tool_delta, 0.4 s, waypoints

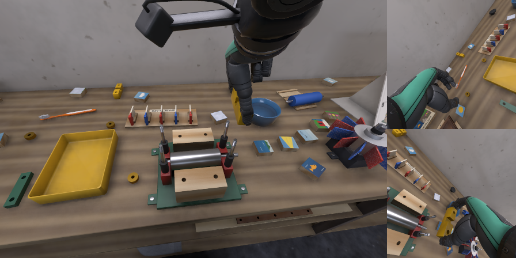R 95 176 249, 26 97 1, 2 -1 100, 78, tips 15 1 125, 24 94 126, 6 94 125, -10 43 56, -22 42 50. L -495 151 279, 0 100 -1, -32 -1 -95, 28, tips 15 -26 124, 24 -68 125, 6 -69 126, -10 -40 66, -21 -39 60. Base. Head -7 36. Camera 393, 1 71 70, 100 -2 0

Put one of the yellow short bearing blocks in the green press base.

R656464481496501484485t502531499i499484500m499484498r500499500l500500500 L500500499500500500501t500500500m500500500r500500500l500500500 B500500500 E499500
